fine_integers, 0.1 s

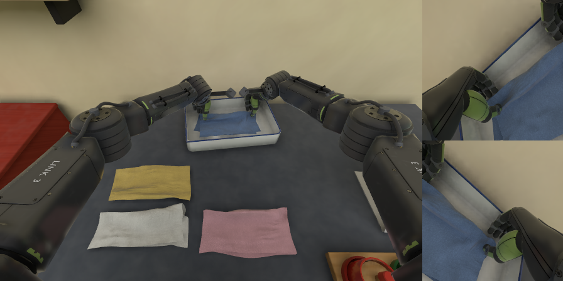R 710 -165 33, 1 0 -100, 97 24 1, 22, tips 15 28 124, 21 65 125, 4 65 125, -13 66 121, -28 68 109. L 688 23 34, 0 1 -100, -100 1 0, 22, tips 15 -28 124, 21 -65 125, 4 -65 125, -13 -66 122, -28 -68 109. Base. Head 0 50. Camera 102 -1 571, 64 0 -77, 0 -100 0
71014,-16457,3334,19295,24761,91,2206,1531,2791,12434,2080,6532,12518,413,6462,12482,-1271,6599,12131,-2762,6789,10881,68823,2257,3365,-22007,22337,20,2199,1490,-2797,12428,2140,-6540,12535,367,-6451,12474,-1267,-6551,12197,-2771,-6781,10919,0,0,0,-5,8730

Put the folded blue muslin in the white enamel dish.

71082,-16472,4934,19301,24751,92,2279,1538,2838,12444,2074,6571,12527,406,6508,12484,-1275,6606,12128,-2753,6796,10878,68874,2199,4953,-22003,22342,7,2273,1494,-2839,12443,2140,-6535,12562,358,-6621,12500,-1261,-6568,12221,-2743,-6786,10940,-4,2,2,-3,8730
